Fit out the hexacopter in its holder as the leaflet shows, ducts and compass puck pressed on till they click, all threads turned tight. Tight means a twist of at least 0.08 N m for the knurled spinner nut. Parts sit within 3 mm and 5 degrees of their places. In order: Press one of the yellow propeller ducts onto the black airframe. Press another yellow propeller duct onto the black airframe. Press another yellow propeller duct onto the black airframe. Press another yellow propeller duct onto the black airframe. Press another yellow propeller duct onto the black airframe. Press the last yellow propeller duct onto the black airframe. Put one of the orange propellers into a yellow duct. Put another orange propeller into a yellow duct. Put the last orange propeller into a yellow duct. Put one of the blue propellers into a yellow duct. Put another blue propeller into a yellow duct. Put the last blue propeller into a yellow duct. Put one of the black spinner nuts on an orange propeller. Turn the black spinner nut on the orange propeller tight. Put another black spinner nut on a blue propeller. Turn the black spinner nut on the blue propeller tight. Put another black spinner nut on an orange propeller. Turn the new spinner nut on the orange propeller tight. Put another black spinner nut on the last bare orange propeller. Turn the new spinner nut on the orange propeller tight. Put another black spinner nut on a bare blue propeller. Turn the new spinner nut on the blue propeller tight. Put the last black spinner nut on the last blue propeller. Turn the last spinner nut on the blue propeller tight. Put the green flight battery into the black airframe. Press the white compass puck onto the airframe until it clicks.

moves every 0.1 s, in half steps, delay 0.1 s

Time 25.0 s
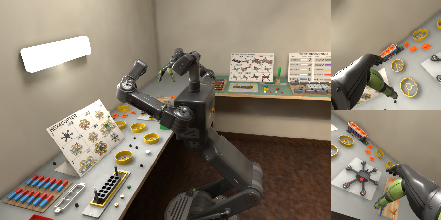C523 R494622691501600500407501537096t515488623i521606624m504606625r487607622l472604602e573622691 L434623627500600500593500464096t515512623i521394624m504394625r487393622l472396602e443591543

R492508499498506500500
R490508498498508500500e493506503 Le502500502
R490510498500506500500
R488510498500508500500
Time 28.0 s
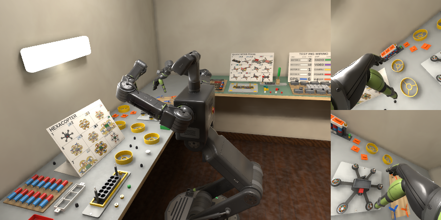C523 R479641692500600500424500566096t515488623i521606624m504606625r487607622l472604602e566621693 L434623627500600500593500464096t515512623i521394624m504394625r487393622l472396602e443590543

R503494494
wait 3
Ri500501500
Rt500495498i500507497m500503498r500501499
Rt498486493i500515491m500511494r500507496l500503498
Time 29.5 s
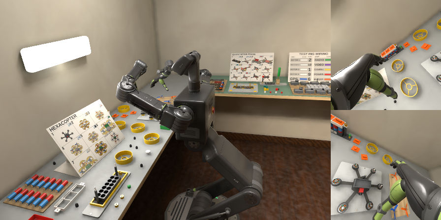C523 R479641691500600500424500566096t515464607i521630607m504630608r487631604l469624584e566621693 L434623627500600500593500464096t515512623i521394624m504394625r487393622l472396602e443590543

R475510450t500512509i500487510m500488510r500488509l502491509 L489506441500496500500
R460514431t500509506i500488508m500489508r500489508l501491508e446490508 L483510417500494500500
R454516418500502500500t500505503i500494504m500495504r500495503l500496504e428486507 L480512403500492500500
R453516414t500504501i500496502m500495502r500496503l500496503 L478514398500492500500
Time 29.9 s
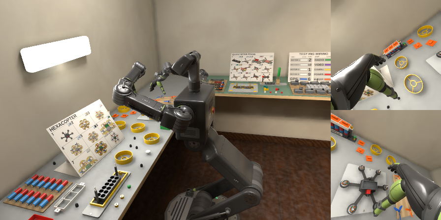C523 R473643682500600500425500566096t515476617i521615619m504616620r487616616l472613596e558620695 L431625615500600500594500467096t515512623i521394624m504394625r487393622l472396602e438592532

R453520412t500504502i500498501r500498501 L481514397500492498500
R451520412500502500500i500497501m500497501 L481510397500492498500
R451520414t500514504i500488504m500493502 L481512397498490500500
R451520414t500497498i500501500m500501500 L481514397498490500500
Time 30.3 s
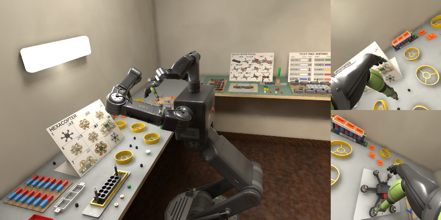C523 R462648663500600500426500567096t515482620i521610621m504611622r487612619l472607600e537619695 L427628593500600501596500473096t515512623i521394624m504394625r487393622l472396602e435596511

R453520412t500498499e398492469 L481514397500492500500
R453518412500502500500i500506498m500503499e403476462 L479512396500492500500
R451518412m500501500e405468452 L479512394498492500500
R451522414500502500500e412468447 L481512397498492500500
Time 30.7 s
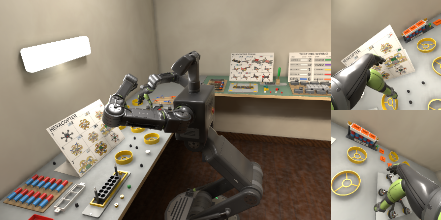C523 R452653644500600500426500568096t515483620i521611622m504611622r487612619l472607601e515616688 L422631570500600501598501480096t515512623i521394624m504394625r487393622l472396602e436601490

R456530421e421484444 L480512399500490500500
R462542432 L480512399500490500500
R473548450 L482514401498492500500
R486548475 L480512401498492500500
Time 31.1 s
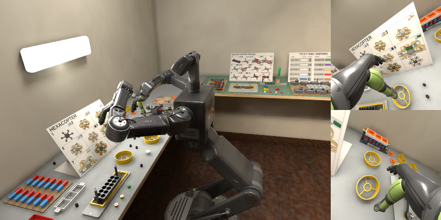C523 R441660626501600500427500568096t515483620i521611622m504612623r487612619l472607601e497613676 L417635547500600501599500486096t515512623i521394624m504394625r487393622l472396602e445608470

R497536493 L480512401500492500500
R502516500500502502500 L482512401500490500500
L482512403498490500500
R504498503500500500500 L481512405498492500500
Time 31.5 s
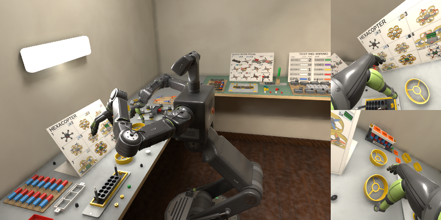C523 R439668622500600500427500569096t515483620i521611622m504612623r487612619l472607600e493618673 L412638525500600501600500493096t515512623i521394624m504394625r487393622l472396602e458615453

L483510415500494500500
L489506437500496502500
R502498500 L493504460
L499500484500498500500
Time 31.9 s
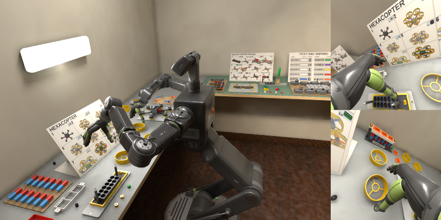C523 R439668622500600500427500569096t515483620i521611622m504612623r487612619l472607600e493618673 L408641506500600501600500498096t515512623i521394624m504394625r487393622l472396602e470620444

Rl499503498
hold
Rl500502499
hold
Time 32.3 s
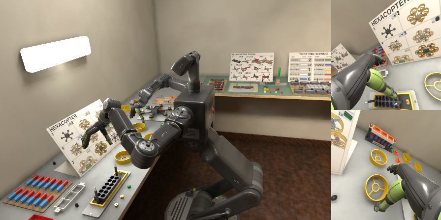C523 R439668622500600500427500569096t515483620i521611622m504612623r487612619l472609599e493618673 L408641504500600501600500499096t515512623i521394624m504394625r487393622l472396602e472621443

Rl500499500
R503498505 L504494503
hold
hold
hold
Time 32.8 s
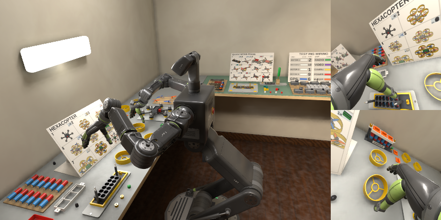C523 R439668623500600500427500569096t515483620i521611622m504612623r487612619l472609599e493618673 L408641504500600501600500499096t515512623i521394624m504394625r487393622l472396602e472621444

R500516500
R500534500
R500548502e496522497
R502554502e498524500 Le502496500
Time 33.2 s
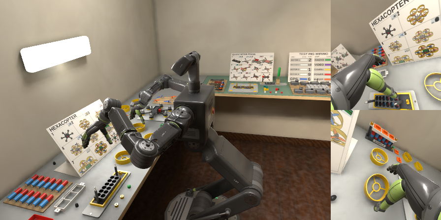C523 R439672622500600500427500569096t515483620i521611622m504612623r487612619l472609599e493620673 L408641504500600501600500499096t515512623i521394624m504394625r487393622l472396602e472621444

R502546500e498522502
R502534500
R502520500
hold
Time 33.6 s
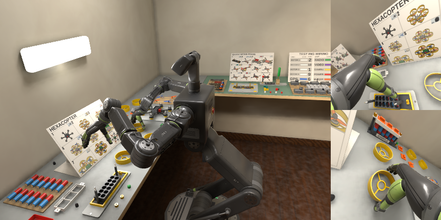C523 R439682623500600500427500569096t515483620i521611622m504612623r487612619l472609599e492625673 L408641504500600501600500499096t515512623i521394624m504394625r487393622l472396602e472620443

hold
hold
Rt500504502i500493503m500494502r500495503l500495504
hold
Rt500503502m500495502r500495502
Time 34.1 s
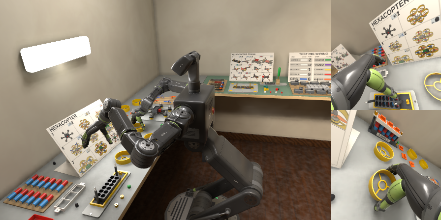C523 R439683622500600500427500569096t515486622i521606624m504607624r487608621l472605601e492625673 L408641504500600501600500499096t515512623i521394624m504394625r487393622l472396602e472620443

Rt500502501i500497501m500496501r500494501l501497502
Rt500502502m500495501r500495500
Rt500503501i500494501m500494500r500495500l500498501
Rt500501501i500492501m500495500r500495500l500497502
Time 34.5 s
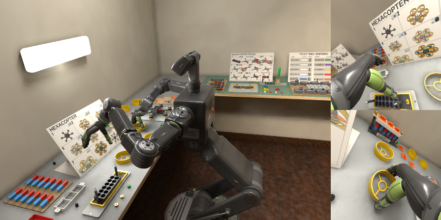C523 R439683622500600500427500569096t515487623i521602625m504601625r488602622l472602603e492625673 L408641504500600501600500499096t515512623i521394624m504394625r487393622l472396602e472620443

Rt500499500i500498501m500495500r500495500
Rt500505501i500498500m500499500r500494500l500497502
Rt501518504i500492501m500498500l500495502
Rt501529505i500485502m500495500
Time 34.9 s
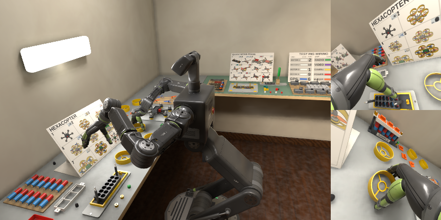C523 R439683622500600500427500569096t515487623i521600625m504599625r488595622l472599605e492625673 L408641504500600501600500499096t515512623i521394624m504394625r487393622l472396602e472620443

Rt501530504i499483502m500491500
Rt500531504i499481502m500486500r500498500l500501500
Ri499478501r500495500l499500500
Rt500531503
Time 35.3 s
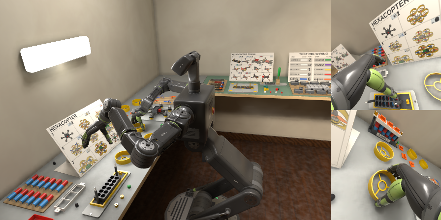C523 R439683622500600500427500569094t515491624i521600625m504599625r488594621l473593608e492625673 L408641504500600501600500499096t515512623i521394624m504394625r487393622l472396602e472620443

Rm501488500
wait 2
R504476501
R504450501500498502500
R507436505500486502500
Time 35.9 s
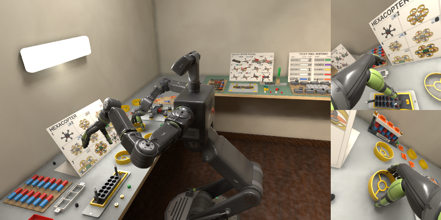C523 R439680622500600500427500569093t515491624i521599625m504599625r487593621l472592608e493623673 L408641504500600501600500499096t515512623i521394624m504394625r487393622l472396602e472620443

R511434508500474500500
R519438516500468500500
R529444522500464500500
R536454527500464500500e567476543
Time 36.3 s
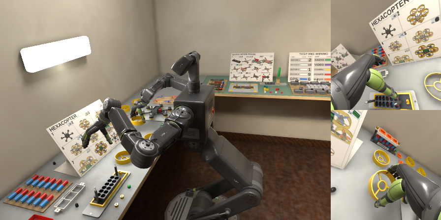C523 R441668624500600500417500556093t515491624i521599625m504599625r487593621l472592608e499618678 L408641504500600501600500499096t515512623i521394624m504394625r487393622l472396602e472620443

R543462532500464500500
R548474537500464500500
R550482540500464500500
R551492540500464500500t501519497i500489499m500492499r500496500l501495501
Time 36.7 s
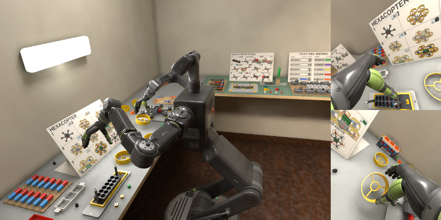C523 R449659631499600500405499530063t515510627i521585626m504590625r488591621l472592608e516615688 L408641504500600501600500499096t515512623i521394624m504394625r487393622l472396602e472620443

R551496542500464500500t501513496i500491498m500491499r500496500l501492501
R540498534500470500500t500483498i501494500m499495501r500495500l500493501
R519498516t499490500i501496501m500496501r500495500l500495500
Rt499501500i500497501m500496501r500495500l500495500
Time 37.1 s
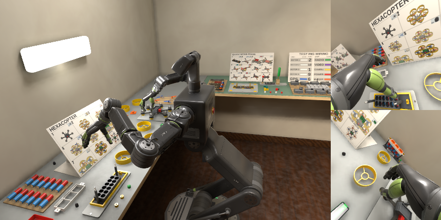C523 R460658640499600500400499505036t516525624i521572625m504581625r488586621l473585609e537618694 L408640504500600501600500499096t515512623i521394624m504394625r487393622l472396602e472620443

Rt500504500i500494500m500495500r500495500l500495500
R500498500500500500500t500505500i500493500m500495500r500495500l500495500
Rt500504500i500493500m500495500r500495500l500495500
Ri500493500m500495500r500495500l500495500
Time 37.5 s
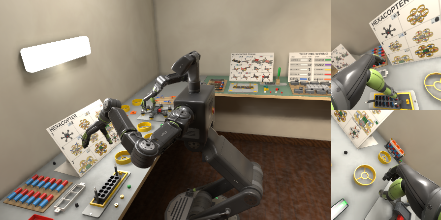C523 R460658640499600500400499503032t515522625i521565626m504575625r488579622l473577609e538618695 L408641504500600501600500499096t515512623i521394624m504394625r487393622l472396602e472620443

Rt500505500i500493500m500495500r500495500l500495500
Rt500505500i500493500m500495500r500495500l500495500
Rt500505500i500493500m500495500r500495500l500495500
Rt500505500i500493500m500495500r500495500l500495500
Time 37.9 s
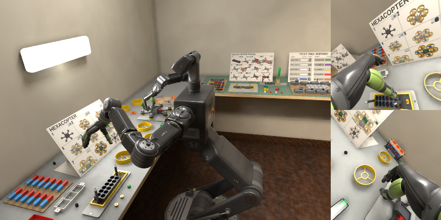C523 R460658640499600500400499503021t515528625i521557626m504569626r488573622l472572609e538618695 L408641504500600501600500499096t515512623i521394624m504394625r487393622l472396602e472620443

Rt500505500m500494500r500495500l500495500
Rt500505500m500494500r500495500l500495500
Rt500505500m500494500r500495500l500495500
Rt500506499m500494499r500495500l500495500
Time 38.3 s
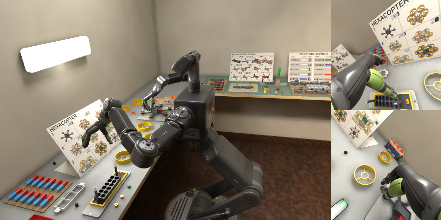C523 R460658640499600500400499503005t515535625i521549625m504561626r488566622l472564609e538618695 L408641504500600501600500499096t515512623i521394624m504394625r487393622l472396602e472620443

R498500498500502500500t500495500i500512501m500504500r500499500l500502500
R492500486500508500500t500482500i501525501m500517500r500512500l500513500
R484500477500516500500t500470500i500532500m500529500r500520500l498525500
R481502472500524500500t500464499i500539499m500531500r500529501l499528498
